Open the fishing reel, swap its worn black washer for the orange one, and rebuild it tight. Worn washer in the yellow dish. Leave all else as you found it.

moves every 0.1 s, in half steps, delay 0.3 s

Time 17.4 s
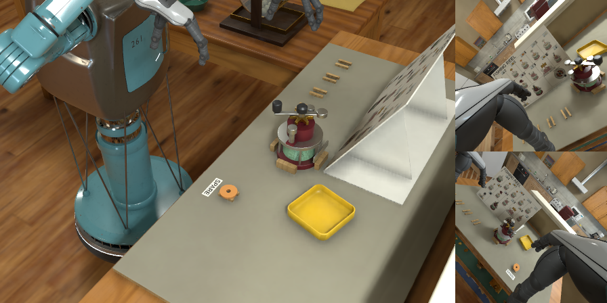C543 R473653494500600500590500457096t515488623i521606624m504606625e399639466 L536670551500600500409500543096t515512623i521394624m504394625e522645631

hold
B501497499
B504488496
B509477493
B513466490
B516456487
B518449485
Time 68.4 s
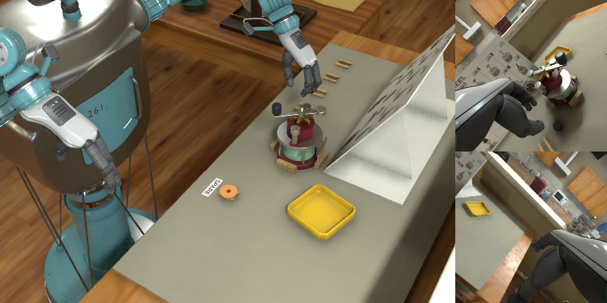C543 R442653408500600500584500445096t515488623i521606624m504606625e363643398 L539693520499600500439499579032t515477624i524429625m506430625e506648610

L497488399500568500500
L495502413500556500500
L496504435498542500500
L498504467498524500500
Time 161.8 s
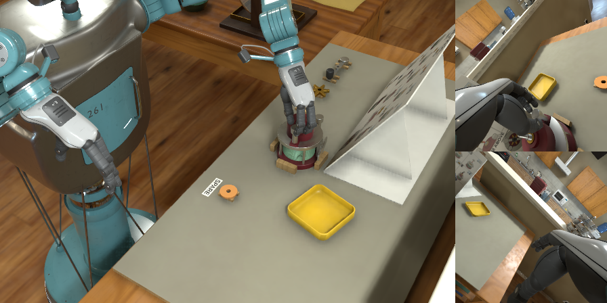C543 R442653408500600500584500445096t515488623i521606624m504606625e363643398 L534697485500600500467500594024t514473624i524434626m506434625e519650580

L502506500500606500500
L500504498500612500500
L500504500500610500500
L498502500500574500500
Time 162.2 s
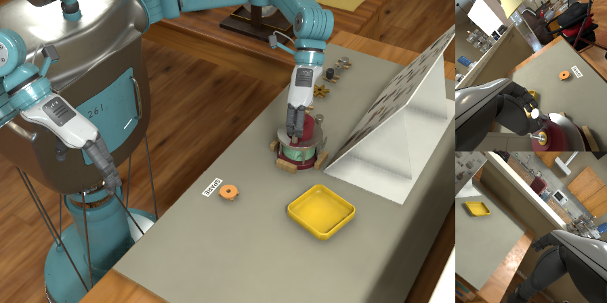C543 R442653408500600500584500445096t515488623i521606624m504606625e363643398 L535698485500600500537500593023t516472624i524434626m506433625e521660571

L498500500500530500500
hold
hold
hold
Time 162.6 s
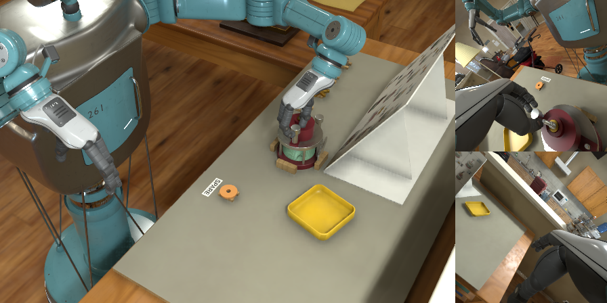C543 R442653408500600500584500445096t515488623i521606624m504606625e363643398 L534698485499600499579501561024t515472624i523434626m506433625e520662556

hold
hold
Lt500497500i500503500m500502500
Lt500495500i500505500m500505500
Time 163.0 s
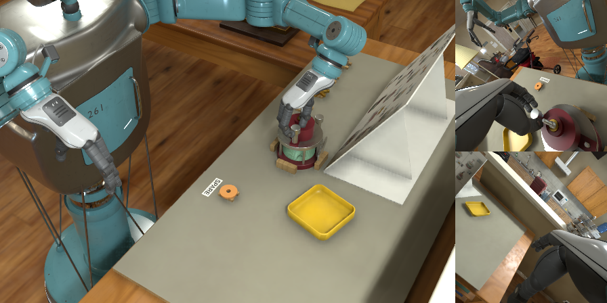C543 R442653408500600500584500445096t515488623i521606624m504606625e363643398 L534698485499600500579501561024t515472624i523434626m506433625e520662555

L500500498500498500500t500495500i500505500
Lt499500500i500506500m500505500
L500500500500494500500t500501500i500501500m500505500
L500500500500484500500m500505500
L502502500500446498500t500497499i500503499m500500499e508496560
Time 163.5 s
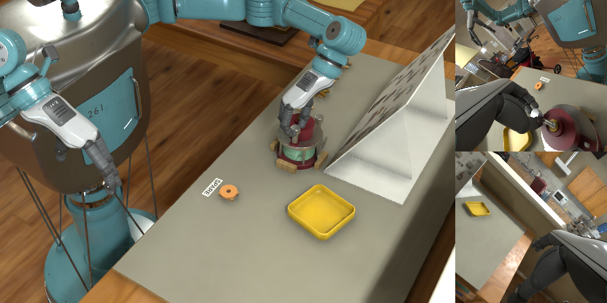C543 R442653408500600500584500445096t515488623i521606624m504606625e363643398 L534698485499600500578501562017t515470625i524438626m506438625e520662555

L502502502500410498500t501489497i499507498m500502498
L499500504500394500500t501484495i499509497m500504497
L500498502498394502500t502481494i498511496m500508496e496474580
L500498500498400502500t504481494i498512496m500510496
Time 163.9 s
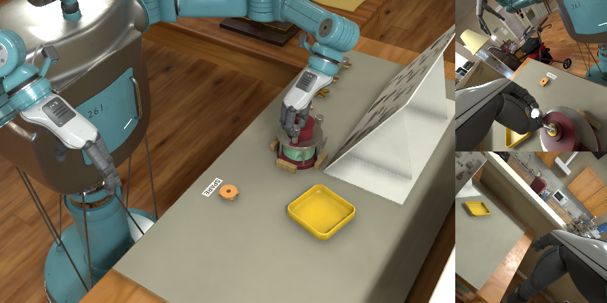C543 R442653408500600500584500445096t515488623i521606624m504606625e363643398 L535699484501600501551499586016t515470624i524439626m506440625e521661567

L498498500498404500500
L498498500498404500500
L498498500498402500500t505481494e499484492
L496498499500400500500
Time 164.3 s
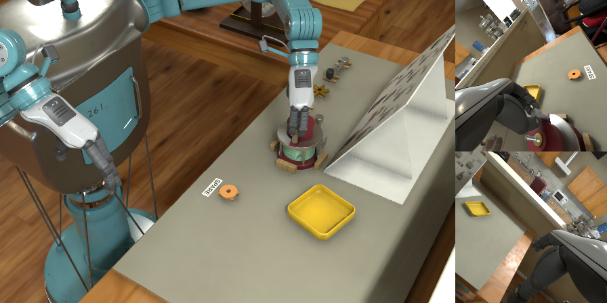C543 R442653408500600500584500445096t515488623i521606624m504606625e363643398 L535699485500600501480499598013t513468624i525440625m506440625e520655579

L496500498500394500500
L498498498500390500500
L498498498500388500500e492474406
L499498496502386498500e483470395
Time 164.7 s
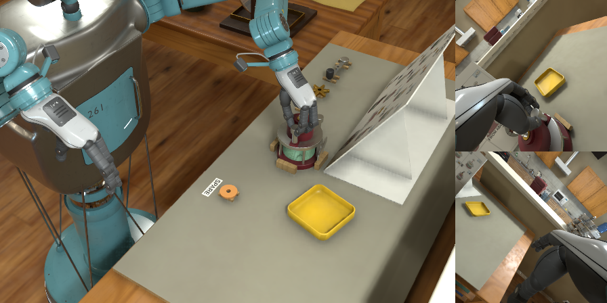C543 R442653408500600500584500445096t515488623i521606624m504606625e363643398 L534699485499600500420500559013t514468624i525440626m507440625e520651573

L499498496502386498500t506481494e476476390
L499498496502396498500e468470401
L498498498502436498500
hold
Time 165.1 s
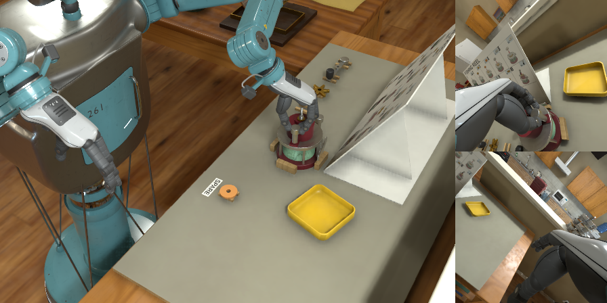C543 R442653408500600500584500445096t515488623i521606624m504606625e363643398 L534698485500600499402500482013t514468624i525440626m507440625e517647553

L500498500500496500500
hold
Lt506480493i497512495
Lt504486496i498509497m499506497e497492496
